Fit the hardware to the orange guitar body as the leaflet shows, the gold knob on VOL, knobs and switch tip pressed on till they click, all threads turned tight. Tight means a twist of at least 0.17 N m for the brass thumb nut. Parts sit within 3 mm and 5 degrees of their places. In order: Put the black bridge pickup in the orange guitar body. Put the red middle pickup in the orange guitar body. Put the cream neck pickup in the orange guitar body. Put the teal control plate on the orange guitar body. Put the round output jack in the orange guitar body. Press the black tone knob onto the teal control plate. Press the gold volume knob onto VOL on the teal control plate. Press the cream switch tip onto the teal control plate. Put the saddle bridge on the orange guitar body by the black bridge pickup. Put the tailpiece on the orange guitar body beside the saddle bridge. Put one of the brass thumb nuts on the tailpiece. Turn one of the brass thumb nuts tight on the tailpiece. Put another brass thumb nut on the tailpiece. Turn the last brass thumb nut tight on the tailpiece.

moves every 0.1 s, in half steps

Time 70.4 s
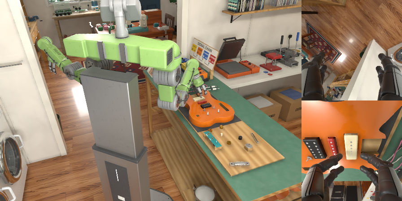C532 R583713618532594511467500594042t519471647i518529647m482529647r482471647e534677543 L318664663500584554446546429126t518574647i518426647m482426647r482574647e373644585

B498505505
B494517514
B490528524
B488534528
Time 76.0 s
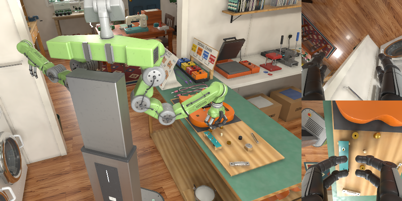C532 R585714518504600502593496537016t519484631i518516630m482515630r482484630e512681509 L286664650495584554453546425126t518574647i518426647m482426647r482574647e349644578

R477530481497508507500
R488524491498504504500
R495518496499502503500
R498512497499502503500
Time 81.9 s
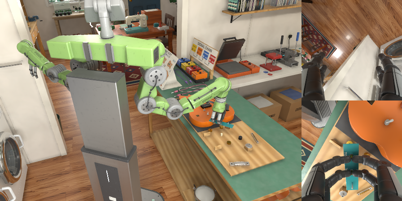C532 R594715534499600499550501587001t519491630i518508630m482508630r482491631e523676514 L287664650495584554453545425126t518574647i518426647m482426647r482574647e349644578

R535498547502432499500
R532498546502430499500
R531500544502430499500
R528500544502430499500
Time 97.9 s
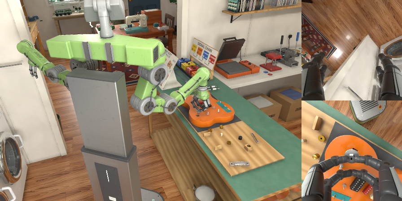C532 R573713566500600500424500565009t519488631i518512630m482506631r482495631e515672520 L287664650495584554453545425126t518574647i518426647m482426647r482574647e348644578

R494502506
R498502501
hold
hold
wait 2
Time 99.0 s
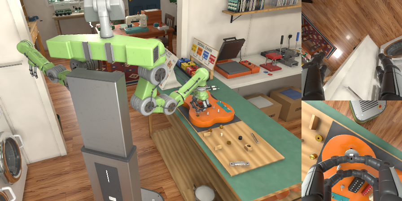C532 R572715567501600499424501565009t519488631i518512630m482506631r482495631e514672521 L286664650495584554453546425126t518574647i518426647m482426647r482574647e348644578

R500510500498500497500
R501512497496500498500
R501510497498500497500
R499510498498502497500
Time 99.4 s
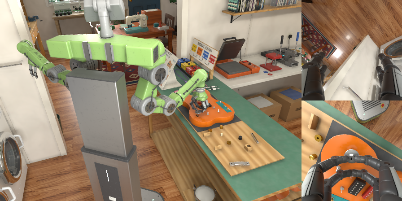C532 R572717567503600497425504566009t519488631i518512630m482506631r482495631e514674520 L287664650495584554453545425126t518574647i518426647m482426647r482574647e348644578

R499512498
R501512497499500498500
R501510497
R501510497
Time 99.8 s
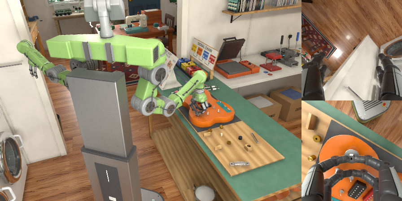C532 R572720567504600496425506566009t519488631i518512631m482506631r482495631e513675520 L287664650495584554453546425126t518574647i518426647m482426647r482574647e348644578

R502510499
R502512499
R501512497
R502510496
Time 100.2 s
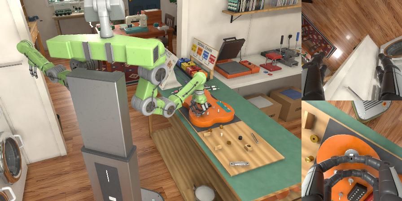C532 R572722568504600496425506566009t519488631i518512631m482506631r482495631e513677520 L286664650495584554453546425126t518574647i518426647m482426647r482574647e348644578

R502510496
R501510497
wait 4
Rt500505497i500493497m500493496r500507496
R501502497t500500501i500499500m500499500r500501500
Rt500499500i500501500m500501500r500499500
Rt500498500i500502500m500502500r500498500
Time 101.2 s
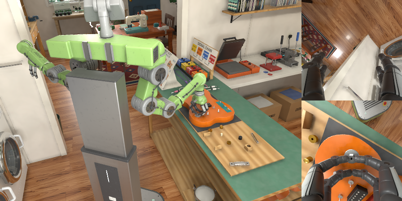C532 R572724567504600496425506566009t519487631i518512631m482507632r482494632e513678520 L286664650495584554453546425126t518574647i518426647m482426647r482574647e348644578

Rt500497500i500503500m500502499r500498499
Rt500497500i500504500m500502499r500498499
Rt500492500i500508500m500511500r500488500
Rt500494499m500512500r500488500
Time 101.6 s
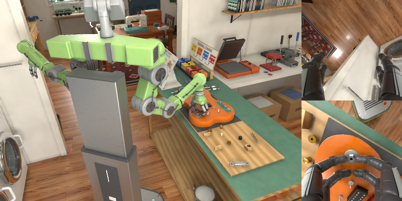C532 R572724567504600496425506566019t519482631i518517631m482511631r482489631e513678520 L287664650495584554453545425126t518574647i518426647m482426647r482574647e348644578

Rt500497499i500503500m500509500
hold
Rt500501500i500499500
hold
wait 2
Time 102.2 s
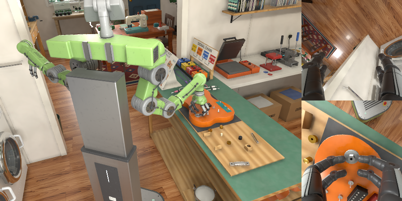C532 R572724567504600496425506566025t519480630i518520631m482520631r482480631e513678520 L286664650495584554453546425126t518574647i518426647m482426647r482574647e348644578

R502486499t500498500i500502500m500503500r500497500
R505472497
R522468494502502496500i500502500m500502500r500498500
R544470488507506491500
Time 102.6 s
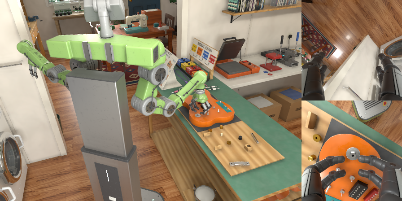C532 R574719567506600497425506566028t519478630i518522631m482523631r482478631e514676520 L286664650495584554453546425126t518574647i518426647m482426647r482574647e348644578

R567474479508510486500
R583482467508516482500
R588488459509520480500
R587492451509522480500
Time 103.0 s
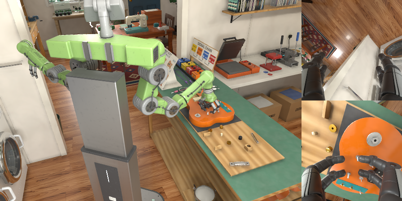C532 R590715561517598502434510575029t519478630i518522631m482523631r482478631e518677520 L287664650495584554453546425126t518574647i518426647m482426647r482574647e348644578

R582494442508524479500
R576496436508526479500
R568498431509528480500
R564498427510530482500
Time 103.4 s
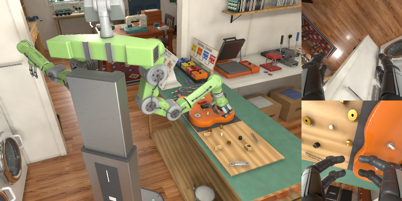C532 R607714549531595504451513586029t519478630i518522631m482523631r482478631e521681517 L286664650495584554453546425126t518574647i518426647m482426647r482574647e348644578

R557498424511530484500
R552500420511530487500
R552502415510532489500
R549506415511530491500
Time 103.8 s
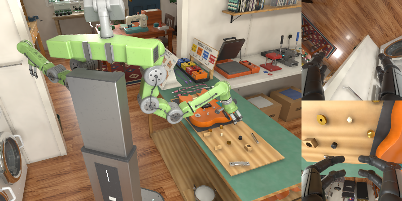C532 R620714532541591503473508596029t519478630i518522631m482523631r482478631e524683513 L286664650495584554453546425126t518574647i518426647m482426647r482574647e348644578

R548516420511528496500
R542530431509524499500
R531534451507516500500
R519534473505510501500
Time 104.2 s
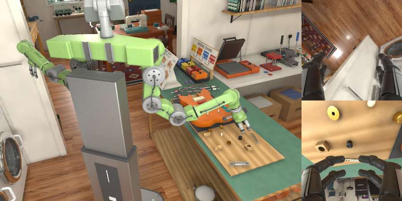C532 R629719518542591503490501600029t519478630i518522631m482523631r482478631e529684510 L287664650495584554453546425126t518574647i518426647m482426647r482574647e348644578

R509528488503506501500
R503520493
R501514497
R501510497502502499500
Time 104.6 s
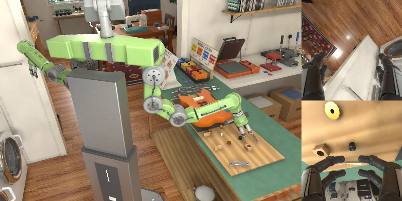C532 R630724516542591503493500600029t519478630i518522631m482523631r482478631e529685509 L287664650495584554453545425126t518574647i518426647m482426647r482574647e348644578

hold
hold
hold
hold
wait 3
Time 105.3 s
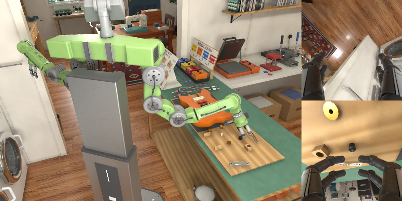C532 R630724516542591503494500600029t519478630i518522631m482523631r482478631e529685509 L287664650495584554453546425126t518574647i518426647m482426647r482574647e348644578

R500520500e498516501
R500538500
R500540500
R503530501
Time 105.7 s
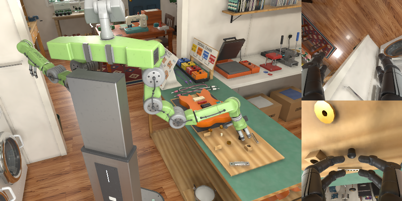C532 R630731517542591503494500600029t519478630i518522631m482523631r482478631e528688509 L287663650494584554453545425126t518574647i518426647m482426647r482574647e348645578

R500522500
hold
hold
hold
Rt500506500i500495500m500495500r500505500
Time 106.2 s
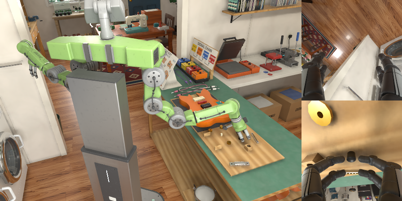C532 R630733517542591503494500600028t519478630i518522631m482522631r482478631e528688509 L287664650495584554453546425126t518574647i518426647m482426647r482574647e348645578

R501500497
Ri500495500m500495500r500505500
Rt500502500i500495500m500495500r500505500
Rt500502500i500495500m500495500r500505500
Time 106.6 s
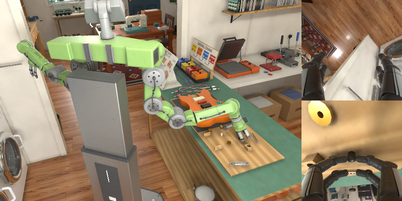C532 R630733517542591503494500600017t519484631i518517631m482516631r482484631e528688509 L287664650495584554453545425126t518574647i518426647m482426647r482574647e348645578

Rt500497500i500500499m500495500r500505500
Ri500501500m500495500r500505500
Rm500495500r500505500
Rm500495500r500505500
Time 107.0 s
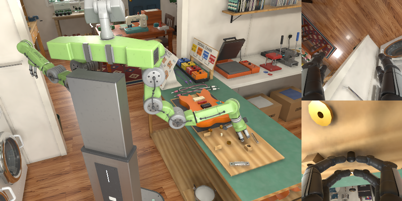C532 R630733517542591503494500600020t519481631i518517631m482510631r482490631e528688509 L287664650495584554453546425126t518574647i518426647m482426647r482574647e348645578

Rm500494500r500505500
Rt500502500i500499499m500499499r500501499
Rt500507498i500493497m500495496r500505496
Rt500504500i500497500m500497500r500503500
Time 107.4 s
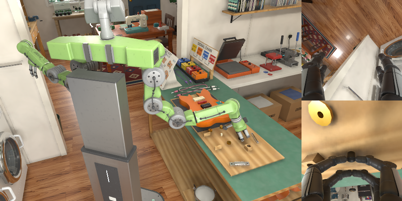C532 R630733517542591503494500600016t519484630i518515630m482506630r482494629e528688509 L287664650495584554453545425126t518574647i518426647m482426647r482574647e348645578

Ri500499500m500499500r500501500
Rt500505498i500493497m500494497r500506497
Rt500509495i500488493m500489492r500511492
Rt500510494i500486491m500487491r500513491
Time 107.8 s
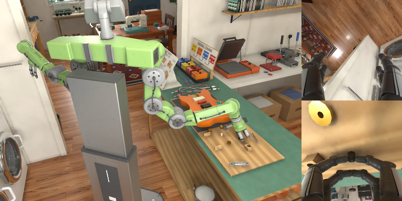C532 R630733517542591503494500600014t519485630i518515630m482506630r482494630e528688509 L287664650495584554453546425126t518574647i518426647m482426647r482574647e348645578

Rt500510494i500484491m500486491r500514491
Rt499510495
Rr500513492
hold
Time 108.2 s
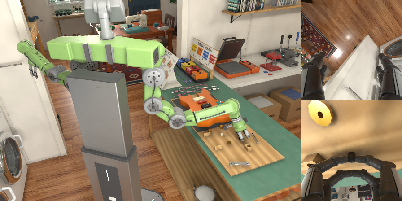C532 R630733517542591503494500600014t518485630i518515630m482505630r482495629e528688509 L287664650495584554453546425126t518574647i518426647m482426647r482574647e348645578

hold
hold
hold
R502502496
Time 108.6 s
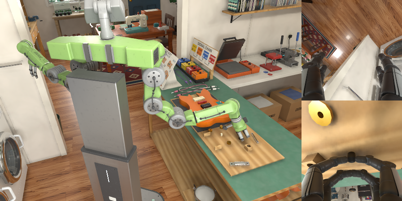C532 R630733517542591503494500600014t518485630i518515630m482505630r482495629e528688509 L287664650495584554453546425126t518574647i518426647m482426647r482574647e348645578

hold
hold
hold
R502490499
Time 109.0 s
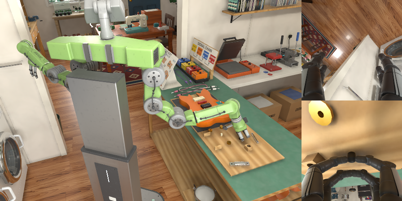C532 R630733516542591503494500600014t518485630i518515630m482505630r482495629e528688509 L287664650495584554453546425126t518574647i518426647m482426647r482574647e348645578

R502476499
R500456504500498500500
R500438512498494501500
R498430536498490501500
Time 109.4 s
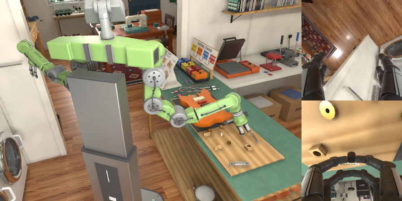C532 R630722519542591504491500600014t518485630i518515630m482505630r482495629e529686510 L287664650494584554453546425126t518574647i518426647m482426647r482574647e348645578

R498432559501486502500
R497450581501484502500i499485492
R495470594501482502500
R495486601501480502500
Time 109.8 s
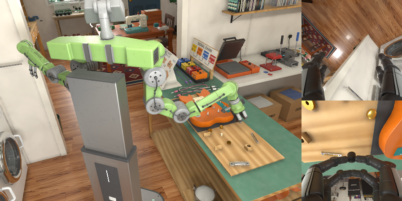C532 R629713538541591509478500598014t518486630i518515631m482505630r482495629e532682515 L287664650494584554453545425126t518574647i518426647m482426647r482574647e348645578

R496496603501478502500
R495500601500480500500
R495500601502480499500i499485491
R494500599502482499500i499484491
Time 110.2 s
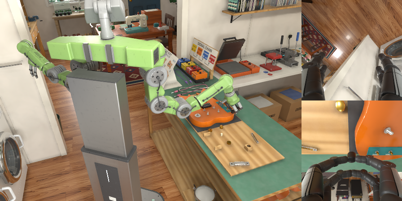C532 R627713561539591515464500593014t518486630i518515631m482505630r482495629e535680522 L287664650494584554453545425126t518574647i518426647m482426647r482574647e348645578

R492500593502484499500i499484491
R495502573503488501500i499485491
R497500553503492501500i498485491
R497502534i498484491
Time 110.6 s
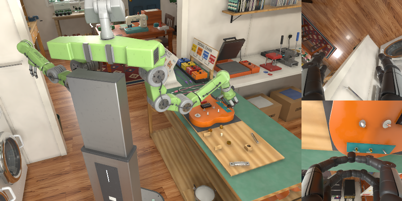C532 R626713576537591518457500590014t518486630i518515630m482505630r482495629e538678529 L287664650495584554453545425126t518574647i518426647m482426647r482574647e348645578

R501502521502498499500i498484491
R500502512502498499500i498484491
R500502507i498485491
Ri498484491
